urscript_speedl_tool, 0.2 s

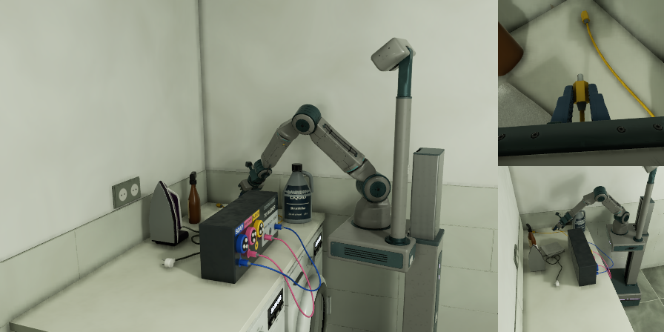R -40 582 2081, -41 73 55, 80 1 60, 20. Base. Camera 698, 0 20 98, 100 2 0

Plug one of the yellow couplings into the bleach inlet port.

speedl(in_tool([0.000, 0.000, 0.000, 0.00, 0.00, 0.00]), a=5)
rq_move(254)
set_base([-0.038, 0.000, 0.01])
